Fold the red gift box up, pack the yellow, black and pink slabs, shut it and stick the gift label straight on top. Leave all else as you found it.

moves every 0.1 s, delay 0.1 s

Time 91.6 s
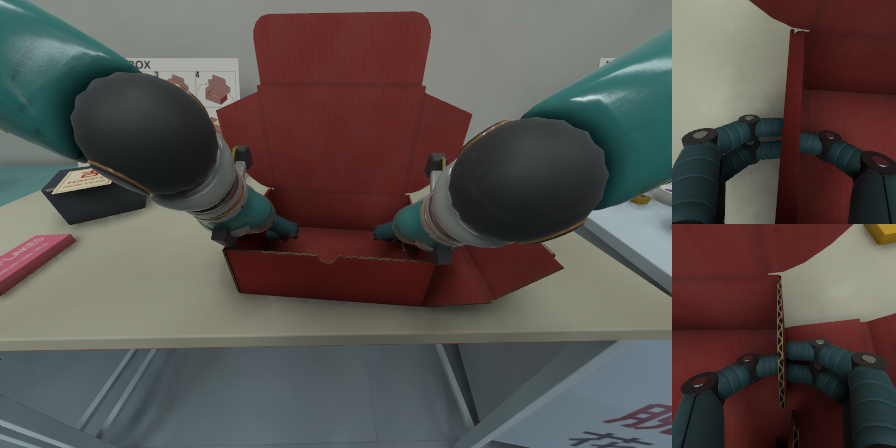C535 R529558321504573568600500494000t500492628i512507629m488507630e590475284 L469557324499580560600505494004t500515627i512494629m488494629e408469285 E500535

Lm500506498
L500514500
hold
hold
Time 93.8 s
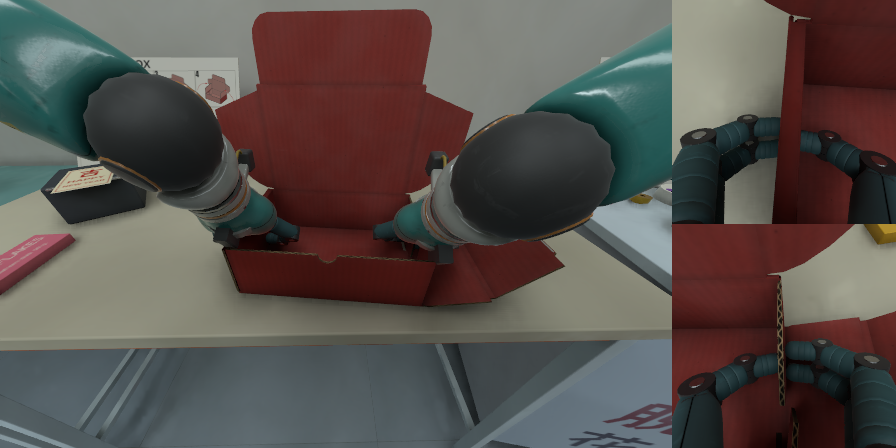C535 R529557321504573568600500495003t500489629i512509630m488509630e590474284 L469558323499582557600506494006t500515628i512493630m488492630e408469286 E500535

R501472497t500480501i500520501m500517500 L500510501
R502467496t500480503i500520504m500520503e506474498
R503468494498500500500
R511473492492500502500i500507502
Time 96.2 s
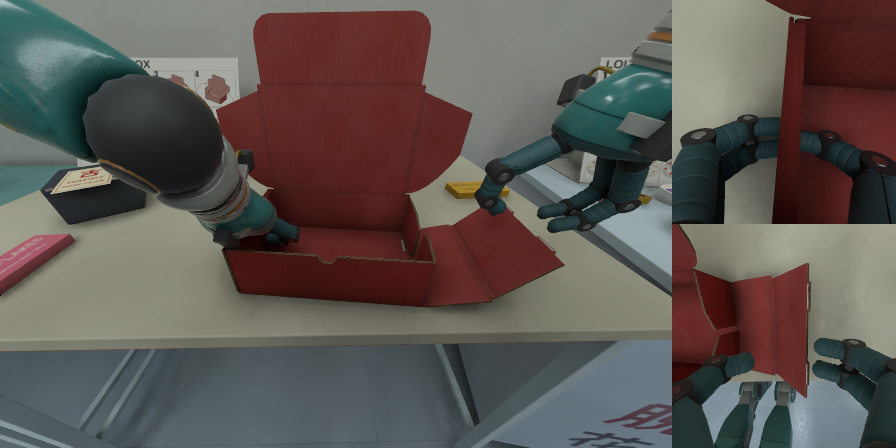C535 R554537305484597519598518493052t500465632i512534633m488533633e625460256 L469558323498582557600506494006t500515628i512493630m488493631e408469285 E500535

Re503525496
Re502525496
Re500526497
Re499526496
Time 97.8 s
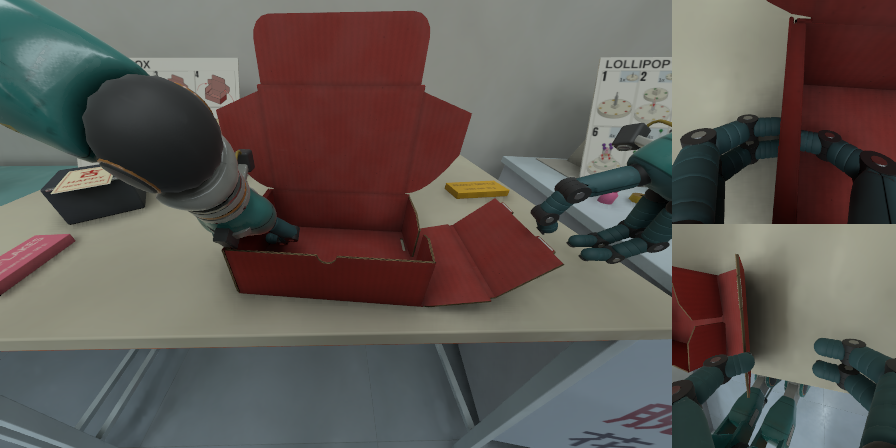C535 R570546303453587514588548497052t500465632i512534633m488533633e635481233 L469558323498582557600506494006t500516628i512493630m488493631e408470285 E500535

R471519503502497521500
R463509504503497523500
R461503504503497523500
R463501504504497521500t500499500
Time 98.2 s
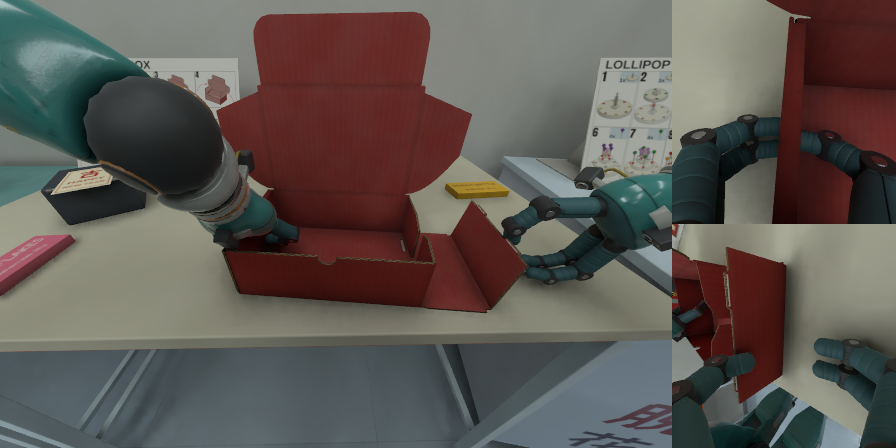C535 R557552304426566515567574502051t500465632i512534633m488533633e632495230 L469558323498582557600506494006t500515628i512493630m488493631e408470285 E500535

R466498505505497519500
R470495506505497516500
R474490506506498511500m500501500
R478485506507499507500
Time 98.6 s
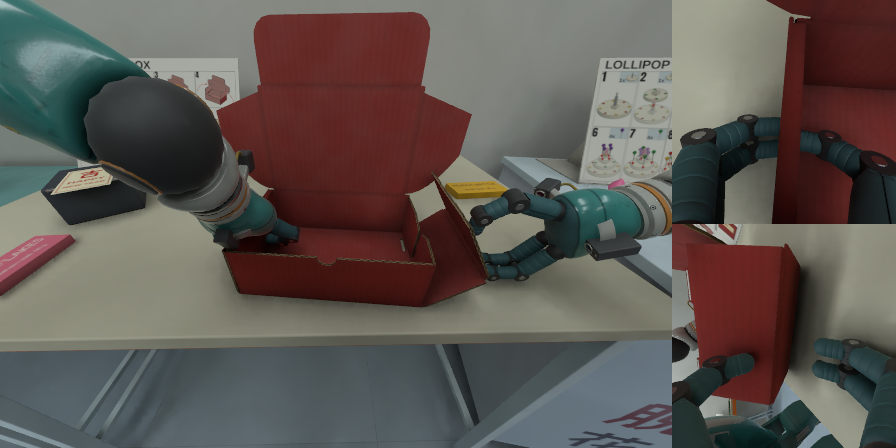C535 R543549306411543515545589511052t500464631i512534633m488533633e625510230 L469558323498582557600506494006t500515628i512493630m488493631e408470285 E500535

R480482507506499504500
R481481507505499501500t500500501
R479485507504501498500
R477490506503502495500t500500501
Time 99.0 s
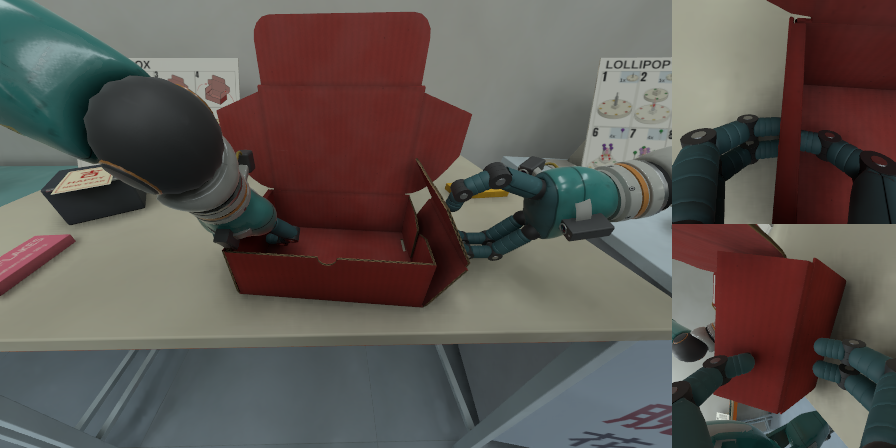C535 R534541309409537518541589519052t500465632i512534633m488534633e622513232 L469558323498582557600506494006t500516628i512493630m488493631e408470285 E500535

R478497504501502491500
R480503504500503488500
R482507503499504485500
R485508503499505481500
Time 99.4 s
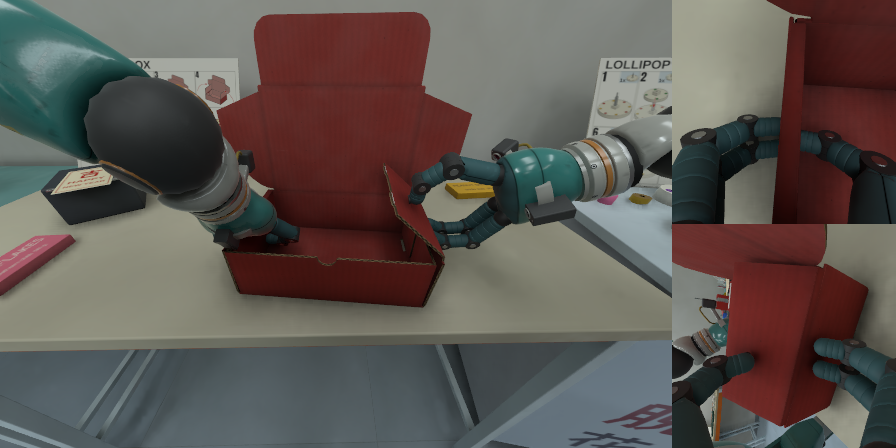C535 R525540310416550522554582519052t500465632i512534633m488534633e622508239 L469558323498582557600506494006t500515628i512493630m488493631e408470285 E500535

R489509503499506478500
R490511504499507477500
R494512508501508477500i500499501 L500510501
R497512512504508477500
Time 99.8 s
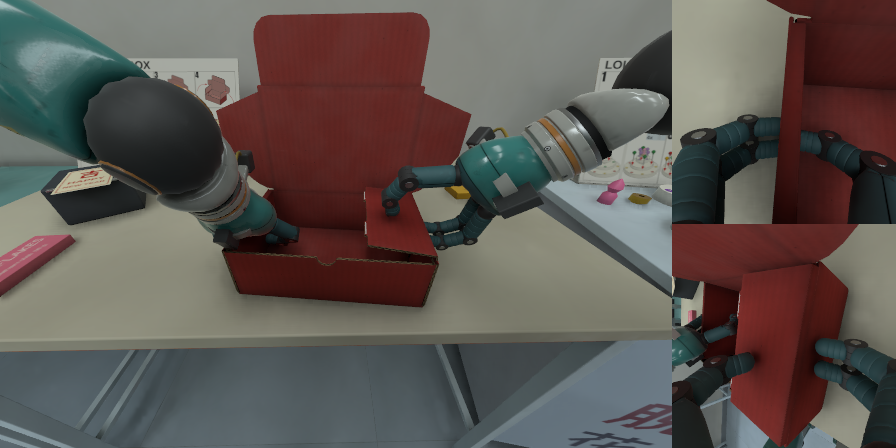C535 R523544312439574529579560512053t500465632i512535633m488535633e620499251 L469558323498582557600506494006t500515628i512493630m488493631e408470285 E500535

R501511512505509477500i500498500
R504510508506509477500
R506509504508510477500
R507509502509510478500
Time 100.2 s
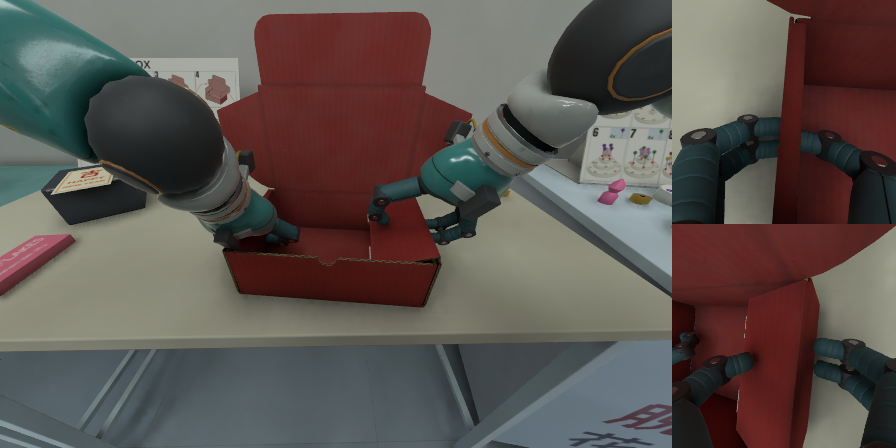C535 R524549315471586541595530504052t500464632i512534633m488534633e611500261 L469558323498582557600506494006t500516628i512493630m488493631e408470285 E500535

R509509501510511479500t500501500
R511510500511511481500
R509508501507507488500
Rt500504500
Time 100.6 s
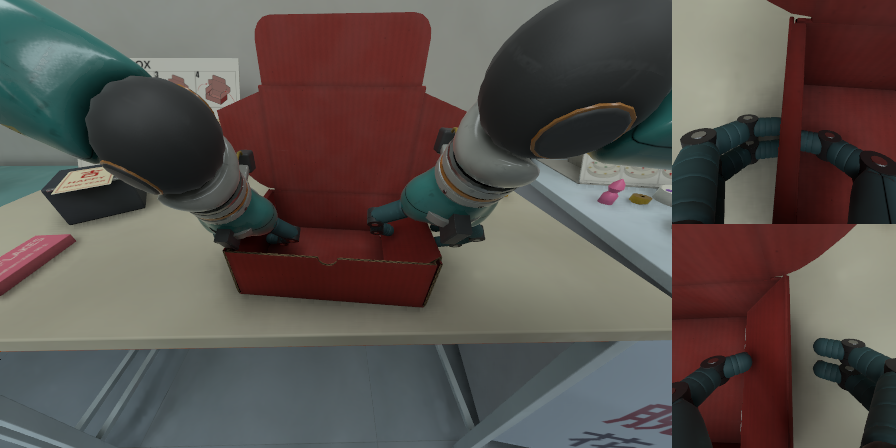C535 R528552315502583556600503492054t500463633i512534633m488534633e601503268 L469558323498582557600506494006t500516628i512493630m488493631e408470285 E500535

hold
Rt500504499
hold
R500503501501500499500t500502499i500496497m500495497
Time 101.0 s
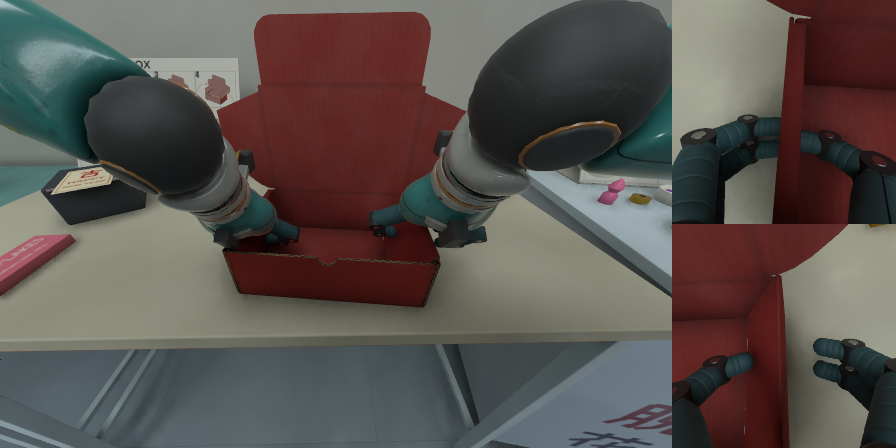C535 R529552316504582557600502491052t500464633i512534633m488534633e600504268 L469558323498582557600506494006t500516628i512493630m488493631e408470285 E500535

R498505502t500501499
R497506502501501499500i500496498m500495498
R498504501501501499500i500495499m500495499
Rt500500501i500495500m500495500
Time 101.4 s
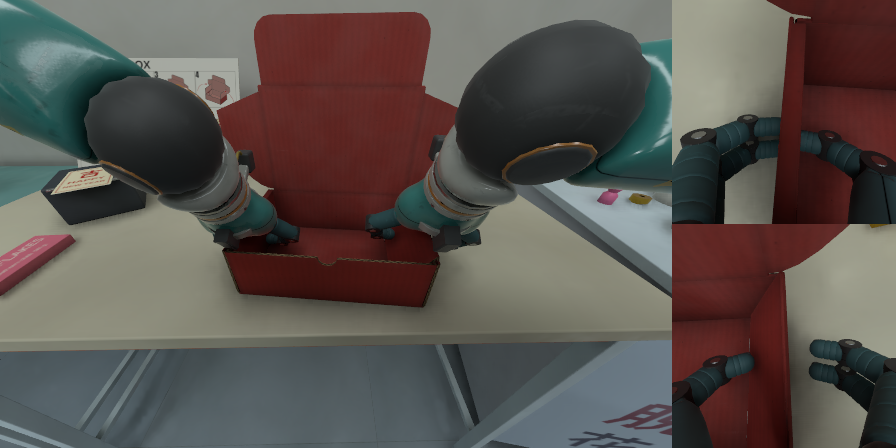C535 R528553316506581558600500490047t500465632i512530631m488529631e599505268 L469558323498582557600506494006t500516628i512493630m488493631e408470285 E500535

R500502501i500495500m500495500
R500503501i500495500m500495500
R500504501i500495500m500495500
Ri500495500m500495500
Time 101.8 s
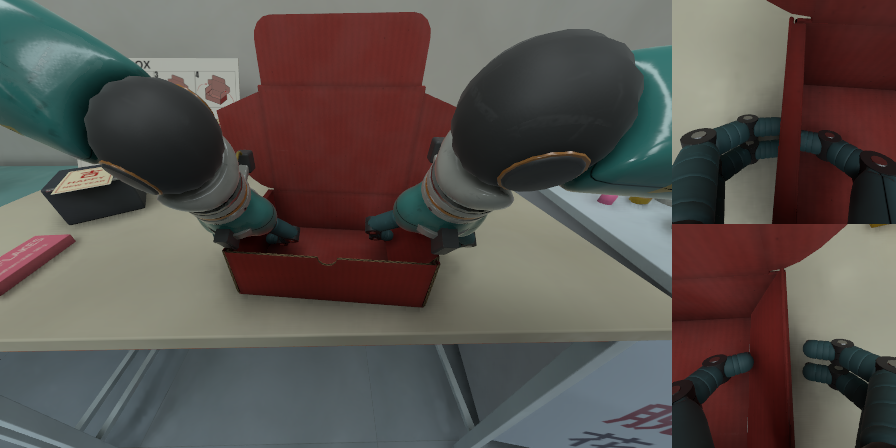C535 R528554316506581558599500490042t500464633i512523631m488523630e598505268 L469558323498582557600506494006t500516628i512493630m488493631e408470285 E500535

R501503501i500495500m500495500
R501503501i500495500m500495500
R501503501i500495500m500495500
R500503501i500495500m500495500
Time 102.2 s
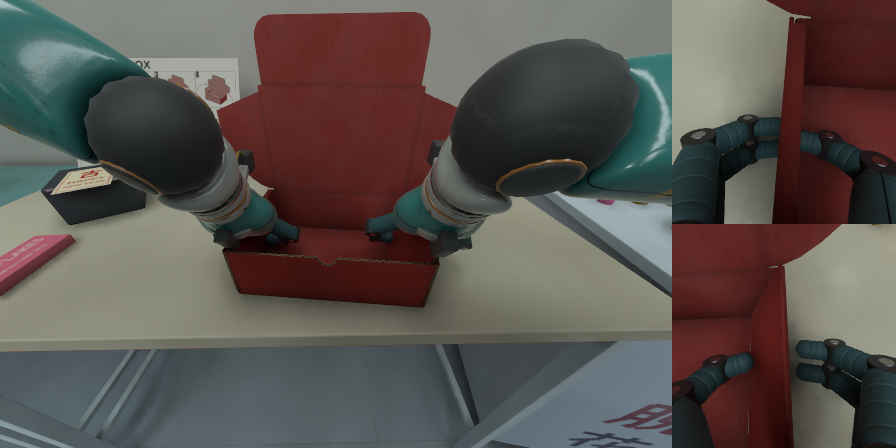C535 R528554316506581558600500490036t500464633i512518631m488517630e598506268 L469558323498582557600506494006t500516628i512493630m488493631e408470285 E500535

R500504501i500495500m500495500
Ri500495500m500495500
R501503501i500495500m500495500
R500503501i500495500m500498500
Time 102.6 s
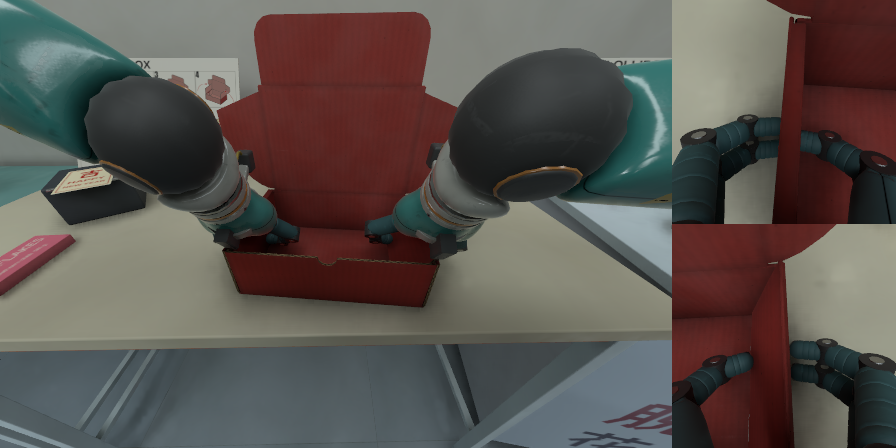C535 R528555316506581558599500490031t500464633i512512631m488512631e598506268 L469558323498582557600506494006t500516628i512493630m488493631e408470285 E500535

Rt500507497i500497498m500497498
R499504501t500514495i500494496m500493496
R498504501t500520491i500490493m500489493
R498503501t500518493i500490494
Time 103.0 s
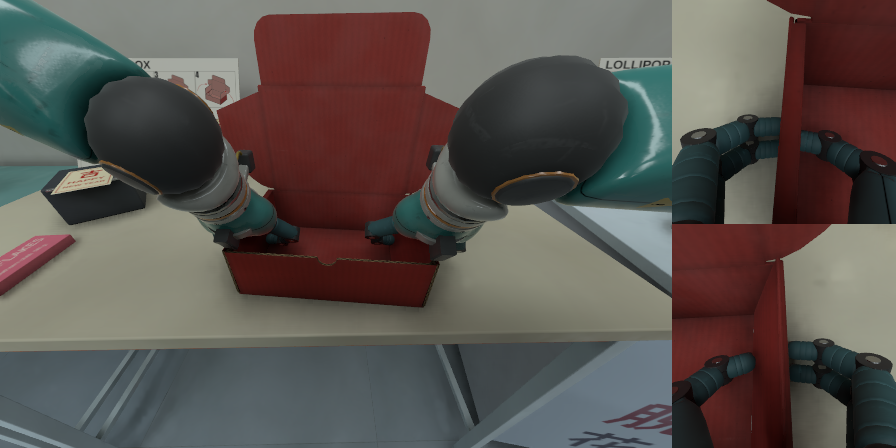C535 R528556316506581558599500490025t500468631i512510629m488510629e598506268 L469558323498582557600506494006t500516628i512493630m488493631e408470285 E500535

Rt500514494i500490495
R497502500t500516492i500484494m500484494
Ri500483494m500483494
hold
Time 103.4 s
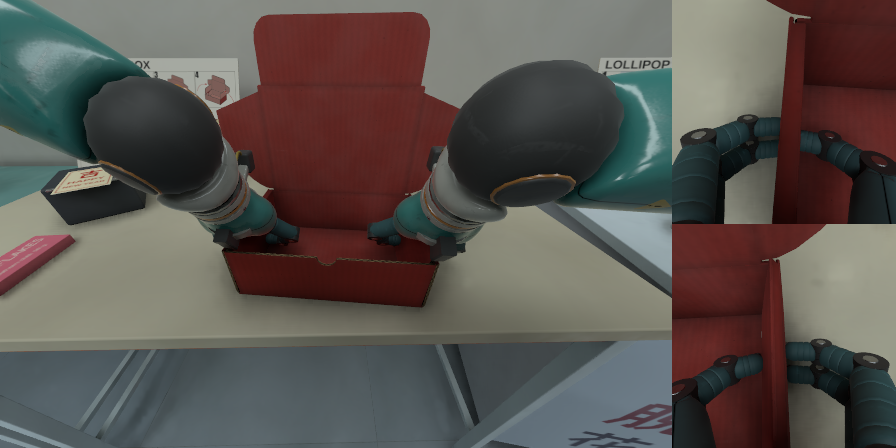C535 R529556316507581558599500489016t500474630i512508628m488508628e598506268 L469558323498582557600506494006t500516628i512493630m488493631e408470285 E500535

hold
Ri500487493
R494503501499500499500t500512493i500488494m500488494
R496504500499503496500t500511494i500489495m500489495
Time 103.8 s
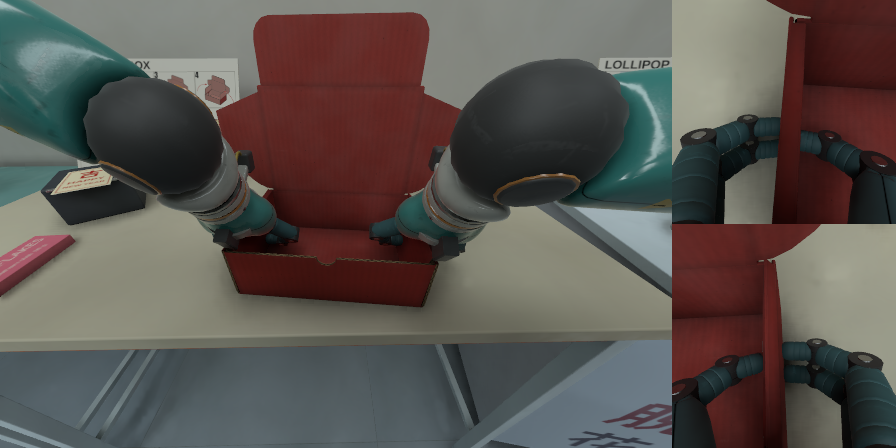C535 R529556316507581558599499489013t500475630i512505629m488505629e598506268 L469558323498582557600506494006t500516628i512493630m488493631e408470285 E500535

R498505500499504494500t500510494i500490495m500490495e486497512
R498506500499503496500t500509495e490493511
R497508501t500508496i500492496m500491496e495496506
R497509500t500507497e497500502
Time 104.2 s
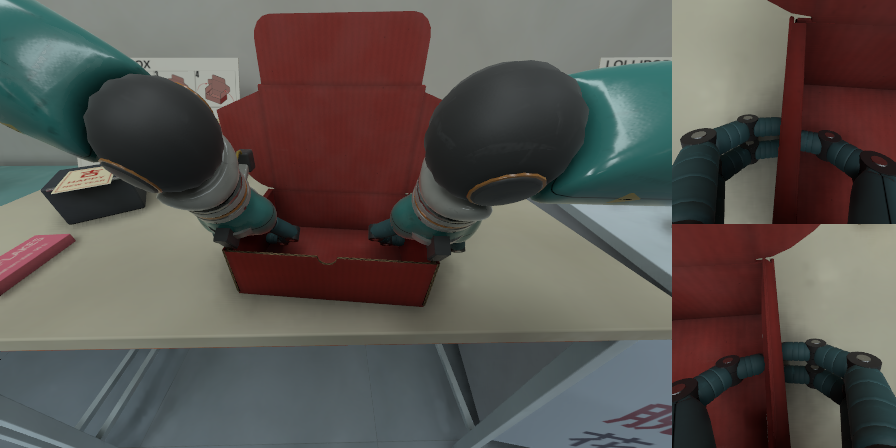C535 R530556316514581557599493485011t500476629i512504629m488504629e595504271 L469558323498582557600506494006t500516628i512493630m488493631e408469286 E500535

R497510500t500506498m500492497
R497510500
R497510500t500506497i500494498m500494498
R497511500
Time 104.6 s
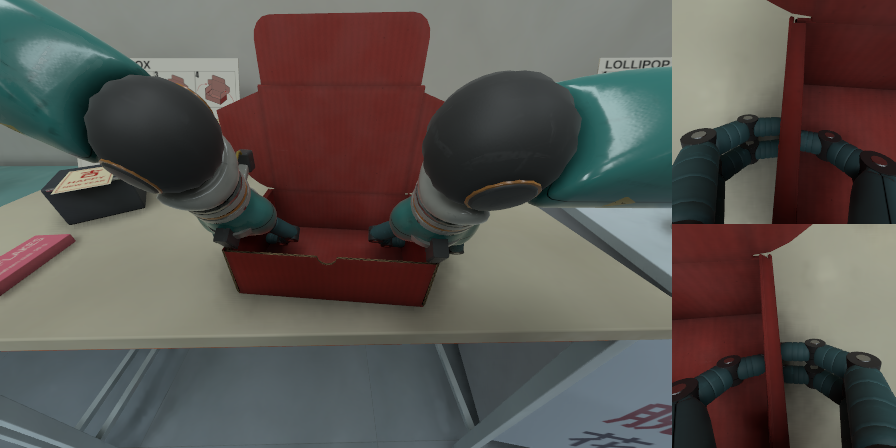C535 R530557316515581557599493484009t500477628i512503628m488503628e595504272 L469558323498582557600506494006t500516628i512493630m488493631e408469286 E500535

R497511500
R497511500
hold
hold
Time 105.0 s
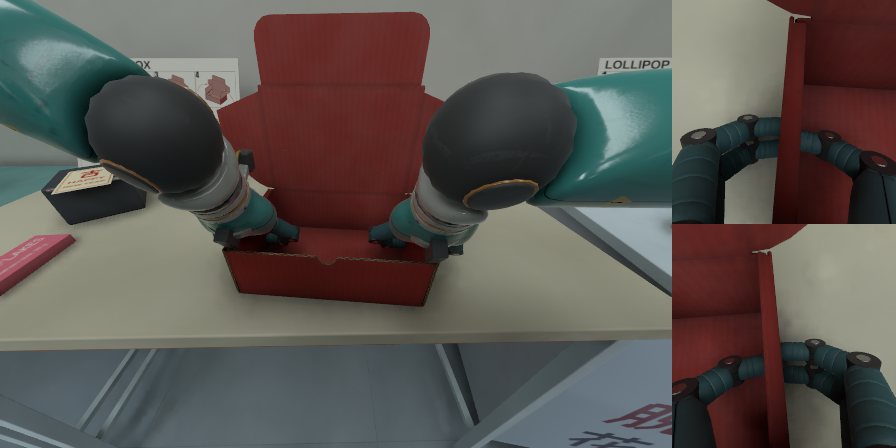C535 R530557316514581556599493484008t500478627i512503628m488503629e595504272 L469558323498582557600506494006t500516628i512493630m488493631e408470286 E500535

hold
R497510500501499499500
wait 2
R497508500501501498500t500506498i500493497m500492497
R497505500501501497500t500509496i500490495m500490495e491497506
R497504500501501497500t500510495m500490494e492493508
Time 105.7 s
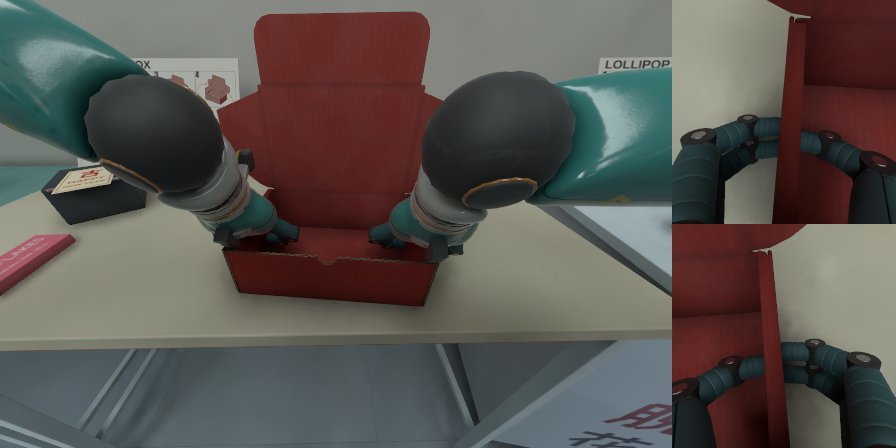C535 R530557316515581556598493484007t500479627i512503628m488503629e594504272 L469558323498582557600506494006t500516628i512493630m488493631e408469286 E500535

R497503500t500514494i500486494m500485493e494494507
Ri500486494e495498504
hold
R496505501
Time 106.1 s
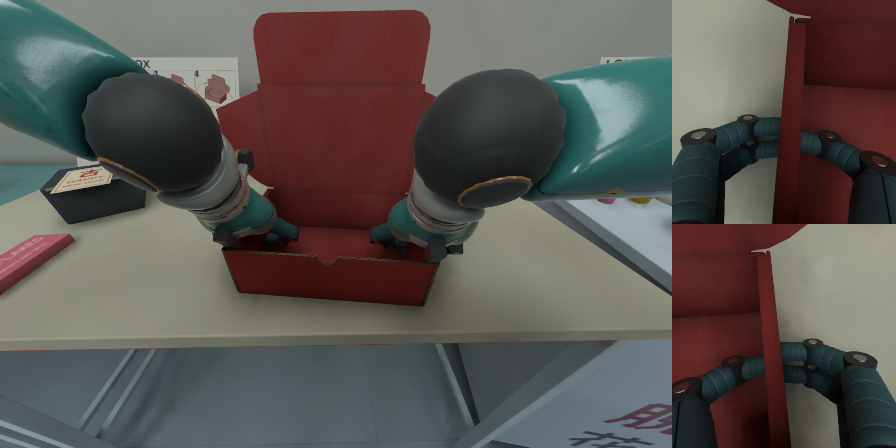C535 R530557316518581556598490483004t500481628i512501629m488501630e594500274 L469558323498582557600506494006t500516628i512493630m488493631e408469286 E500535

R496506501t500514492i500487492e495497503
R496508501e495494505
R496509501e495496504
R496510501e495501502
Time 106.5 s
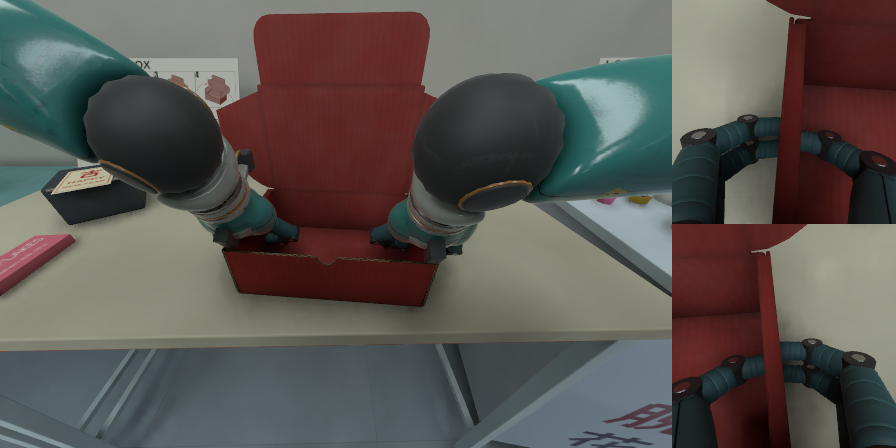C535 R530557316518581556598490483003t500481628i512501630m488501630e593498275 L469558323498582557600506494006t500516628i512493630m488493631e408470286 E500535

R496511501
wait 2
R497511501t500511495i500488494m500488494
R497512501500500499500t500510496i500489495m500489495
Rt500509496i500490495m500490495
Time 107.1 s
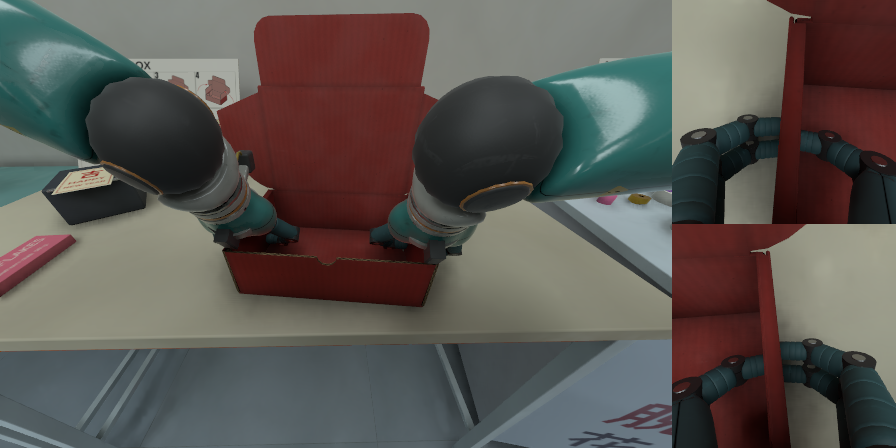C535 R530558316517581556598491483004t500481628i512501630m488502630e593497276 L469558323498582557600506494006t500516628i512493630m488493631e408470286 E500535

R497513501t500508497i500491496m500491496
Rt500507497
R497514501i500492496
Ri500492497m500492497
Rt500506498
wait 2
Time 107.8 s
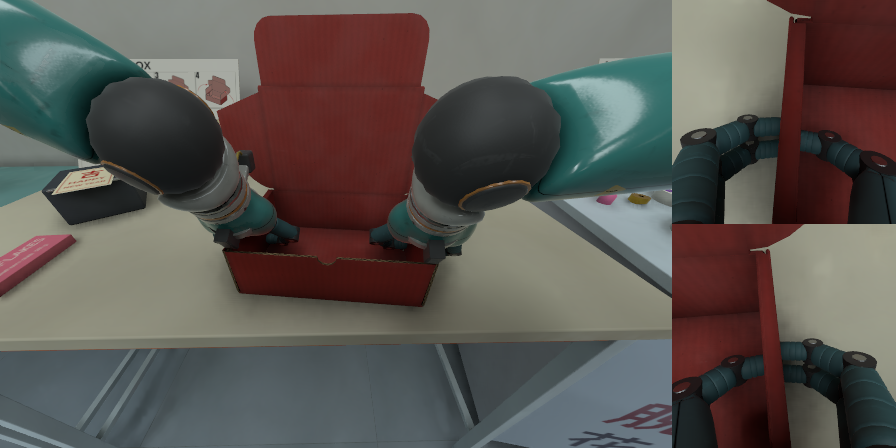C535 R530558316517581556598491483004t500481628i512502630m488502630e593498276 L469558323498582557600506494006t500516628i512493630m488493631e408470286 E500535

R497513501501501498500t500505499i500493498m500493498
R497513501501501497500t500504499i500494498m500494498
Rt500503499
R497514501i500495498m500495498
Rt500502500
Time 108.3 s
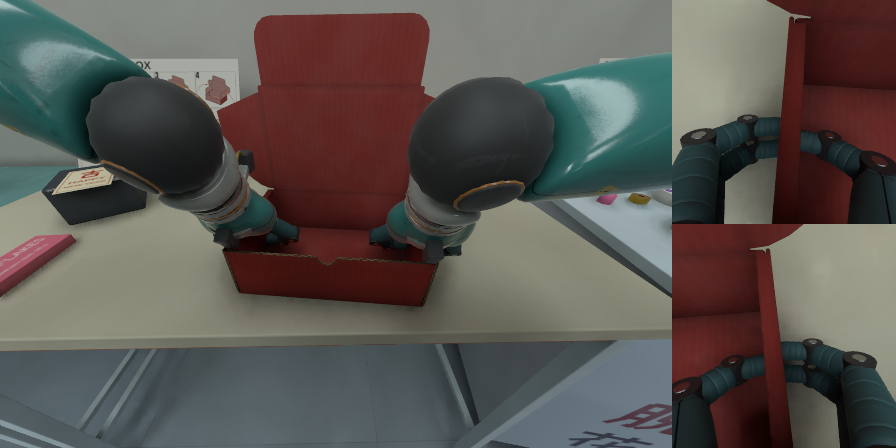C535 R530558316519581556598490482004t500480628i512502630m488502630e593498276 L469558323498582557600506494006t500516628i512493630m488493631e408470286 E500535

Ri500495499
hold
R497513501m500495499
R497513501
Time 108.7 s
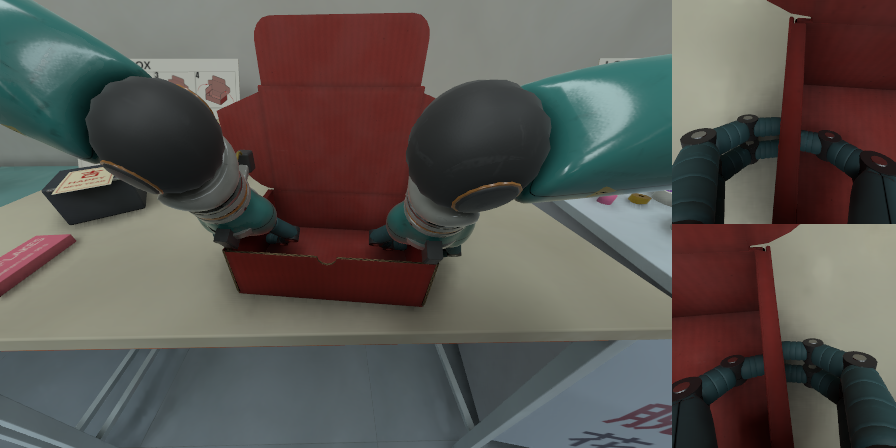C535 R530558316519581555598490482005t500480628i512502631m488502630e592498276 L469558323498582557600506494006t500516628i512493630m488493631e408470286 E500535

Rt500501500i500495498
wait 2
R497513501i500497499m500497499 L500511501t500499500i500501500m500502500
R497514501t500501500i500499500m500499500 L500512501t500501500i500501500m500501500
Rt500498500i500501500m500501500 Lt500502500i500499500m500499500
R498514501t500497500i500502500m500502500 L499513501t500503500i500497500m500497500
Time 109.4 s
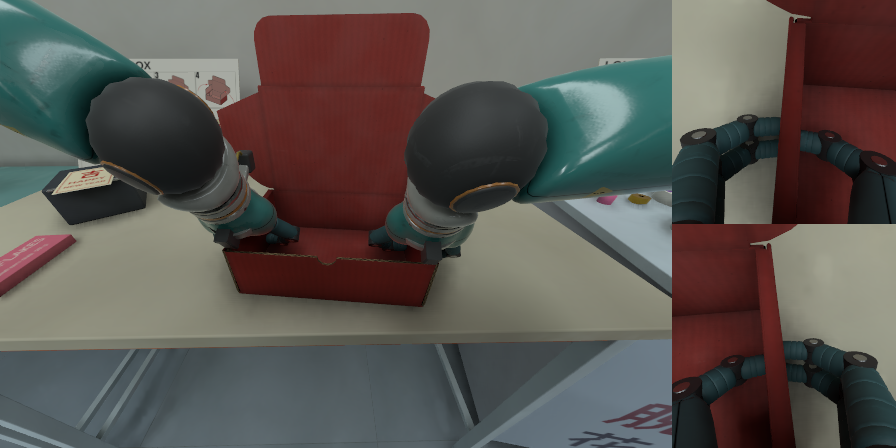C535 R530559316519582555598490482005t500480628i512503631m488503631e592498276 L469558323498582557600506494006t500516628i512492630m488492631e408470286 E500535

R498514501t500495500i500503499m500503499 Lt500504500i500496500m500496500
Rt500493500i500511499m500512499 L499513501t500507501i500489500m500488500
Rt500490501i500517498m500517498 Lt500508500i500486500m500486499
R500510502t500495501i500519499m500518499 L499511501t500505501m500489500
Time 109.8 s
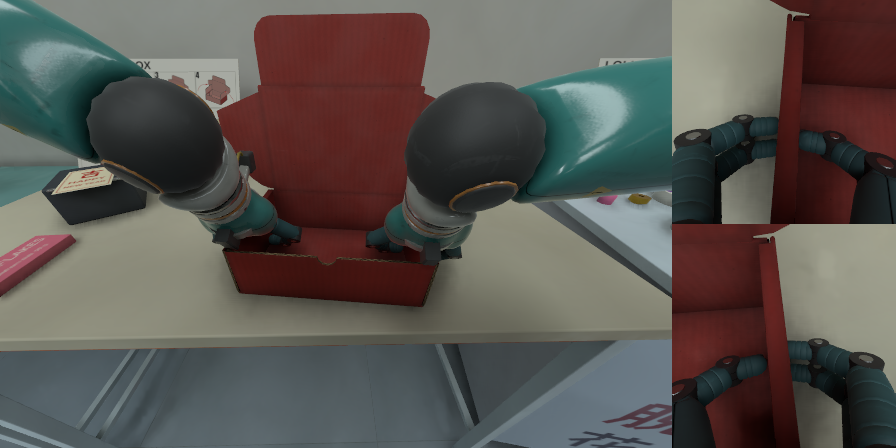C535 R529559316517583554598490483016t500475628i512508631m488508631e592498276 L469559323499583556600505494016t500521629i512487630m488487631e408470286 E500535

R498501501503499501500t500500501i500511500m500511500 L499503501503501499500m500494500
R497491500503496504500t500505501m500504501 L500492500502502497500
R496480500503495506500 L501481499502502497500
R496471497500496506500 L502472496500502497500e491477495
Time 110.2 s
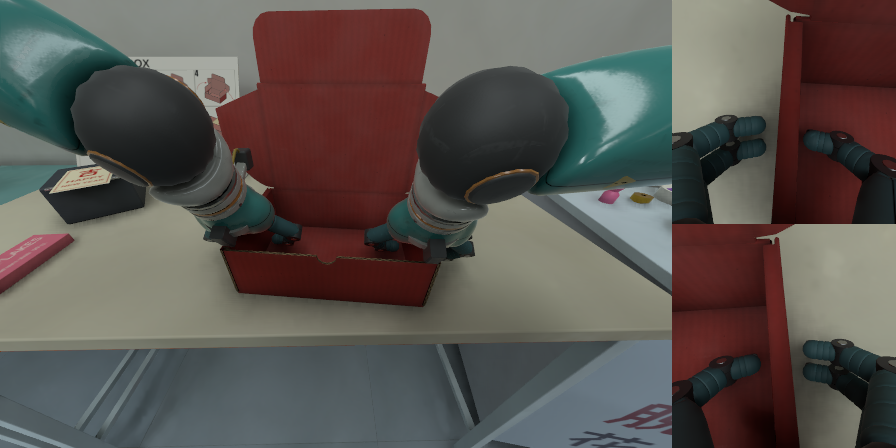C535 R529557315513583554599494486035t500472629i512524630m488524630e595497275 L469557322502583555600503492032t500526629i512476630m488477631e406468284 E500535

R497468493495498504500 L500468492494501498500e493469495
R500465489490499502500 L498466490490501500500e494464493
R505464484487500501500 L492465486487500501500e490463489
R510467480486500501500 L487467482486500501500
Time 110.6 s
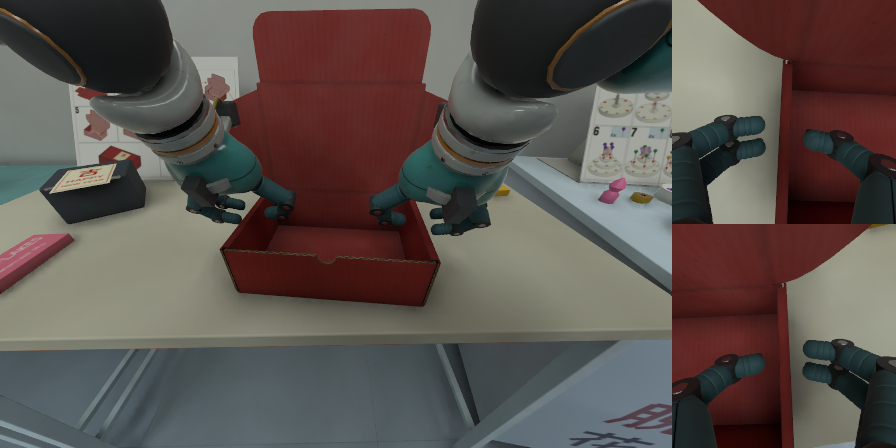C535 R528543312505587549600500490032t500475630i512524630m488524631e599488276 L469543320505587550600500490032t500526630i512476630m488476631e402456282 E500535

R508483484490500501500 L490482486489500501500
R503495494 L496494494
hold
L500503501
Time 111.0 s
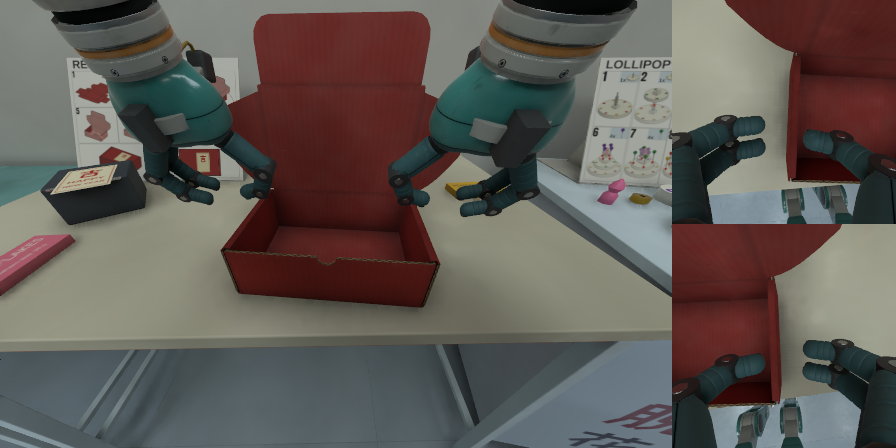C535 R531534306503593538600500490032t500475630i512524630m488524631e603482275 L466533314504593537599500490032t500526630i512476630m488476631e398446278 E500535

hold
R500502499499500500500
L500503499
L500504499
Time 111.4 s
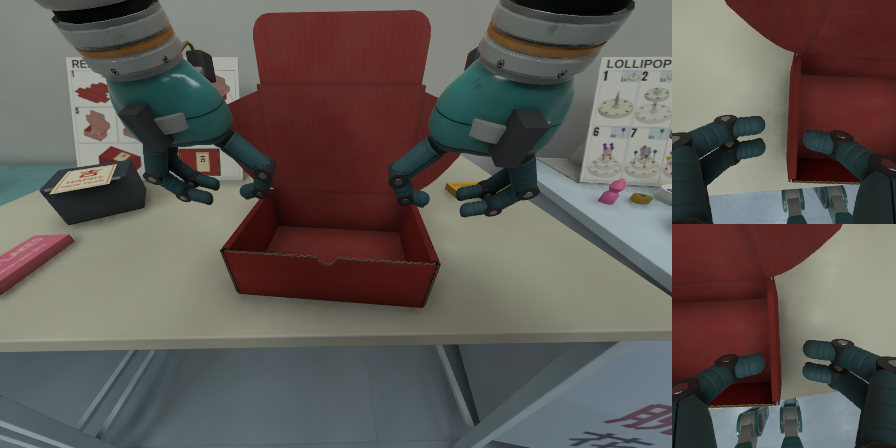C535 R531534306504593537600500490032t500475630i512524630m488524631e603482275 L466533314504593537599500490032t500526630i512476630m488476631e398446278 E500535

hold
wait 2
Rt500498502i500502503m500502502
Rt500488511i500512511m500512510
Rt500471517i500530517m500530516
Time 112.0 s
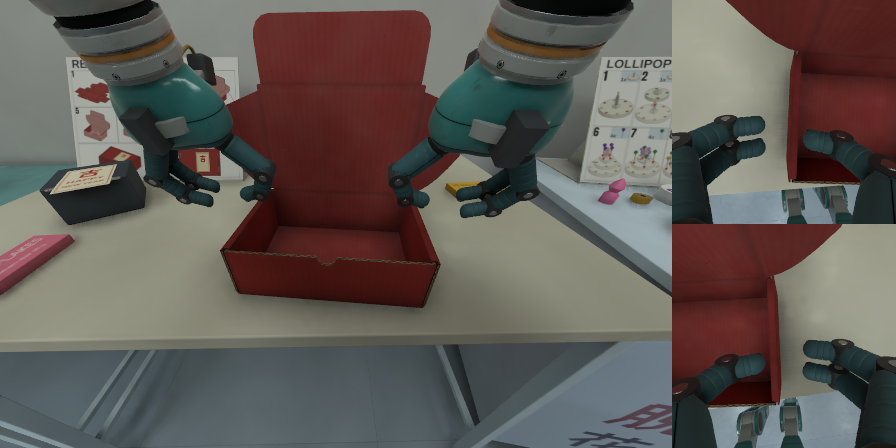C535 R531534306504593537600500490032t500475630i512524630m488524631e603482275 L466534314504593537599500490032t500526630i512476630m488476631e398447278 E500535

Rt500462514i500537514m500538514
Rt500467506i500532506m500532506
Rt500480499
Rt500489498i500511498m500511498
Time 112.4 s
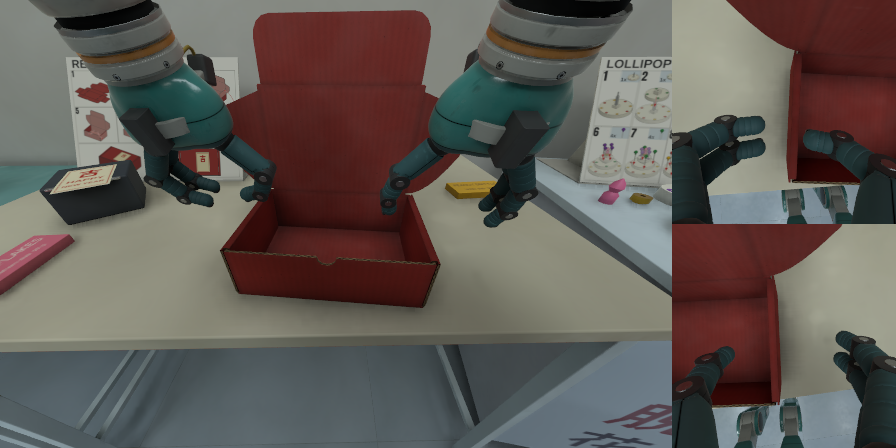C535 R531534306504593537600500490100t500441648i512558648m488558648e603482275 L466534314504593537599500490032t500526630i512476630m488476631e398447278 E500535

hold
Rt500497499
hold
R512498502500503500500t500509500i500492500m500491500 L491498501
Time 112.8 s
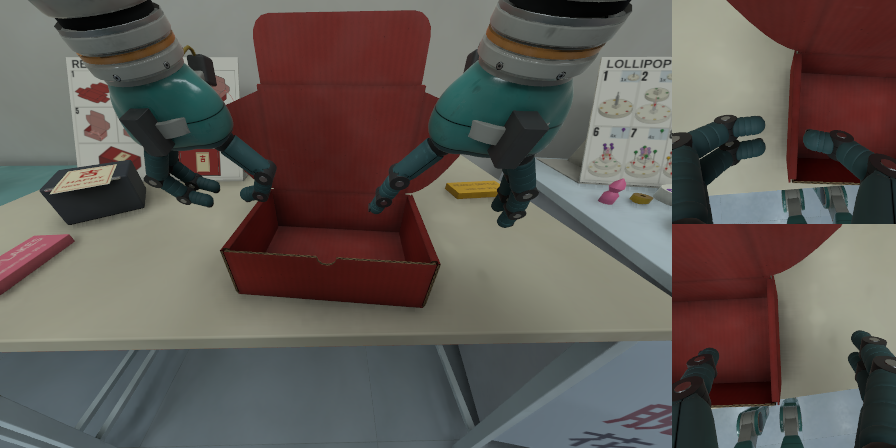C535 R531534306504593537600500490126t500425646i512573647m488573647e603482275 L466534314504593537599500490032t500526630i512476630m488476631e398447278 E500535

R534494506500509500500t500512500i500488500m500488500 L475493502
R550492509499514500500t500511500i500489500m500489500 L463491503
R554492511499517500500t500508499i500490499m500490499 L459495504
R550495513499520500500t500506500i500496500m500496500 L458499503500500500500e472496473
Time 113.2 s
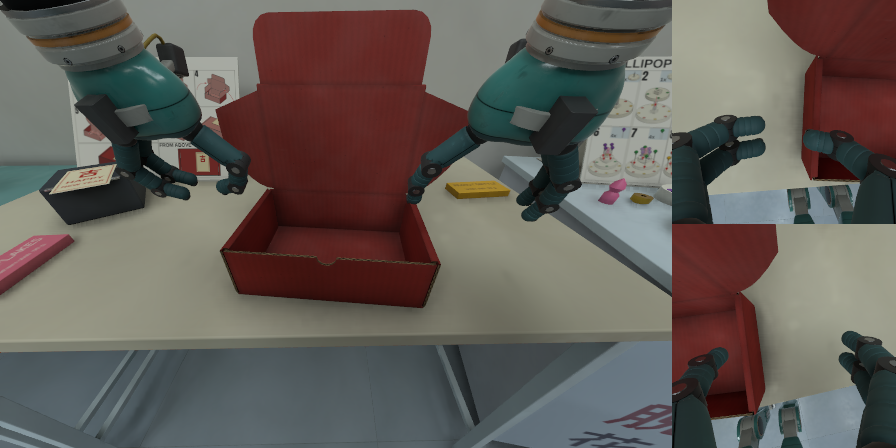C535 R543532308508593536598500479108t500437646i512562647m488562647e611479269 L457532315504593537599500490032t500526630i512476630m488476631e391445272 E500535

R545497515499522500500t500505500i500496500m500496500 L457501501e473496471
R539500515499522500500t500497500m500498500 L467500499e480497477
R534501515499522500500t500500501i500494501m500494501 L484501498
R530504515499522501500t500502500i500498500m500499500
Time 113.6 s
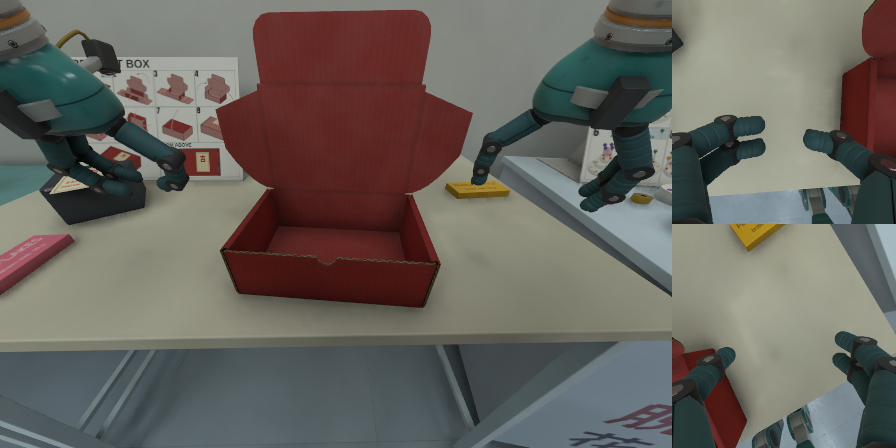C535 R563530314518594531587500450097t500442646i512557647m488556647e619475262 L440531315504593537599500490032t500526630i512476630m488476631e380444261 E500535

R528504516500522501500i500498500m500498500
R525506516500522500500i500501499m500501499
R522506516499522500500t500502500i500499500m500498500
R521506517499522500500t500500499i500501500m500501500
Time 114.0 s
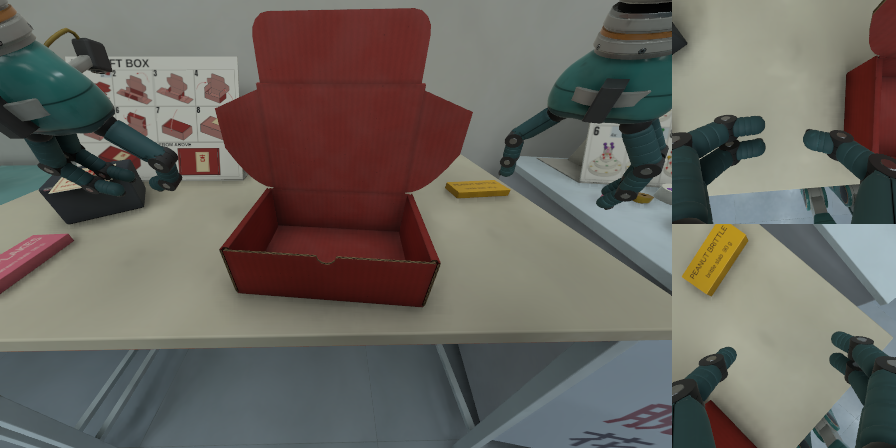C535 R574532320524594523569500427093t500444646i512554647m488554647e619475262 L439531315504593537599500490032t500526630i512476630m488476631e379443260 E500535

R521506517500521501500i500501500
R521507517500521501500
R521506516500522501500m500501500 L500500500
R521505517500522500500
